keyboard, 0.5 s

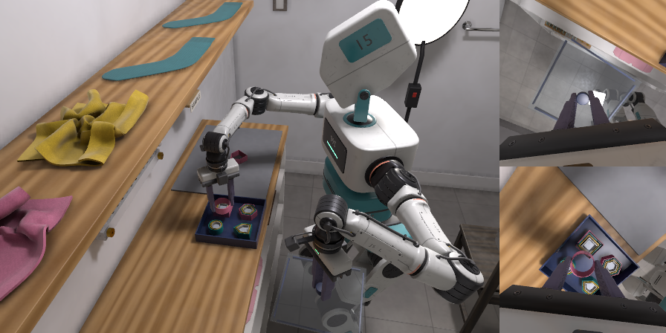R -124 906 989, 1 100 1, 91 -1 42, 57. L 152 817 576, 1 100 0, -41 0 91, 29. Base. Camera 985, -2 60 80, 100 3 0

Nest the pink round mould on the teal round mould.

R> a16 f12 s45 e2 x2 L> x10
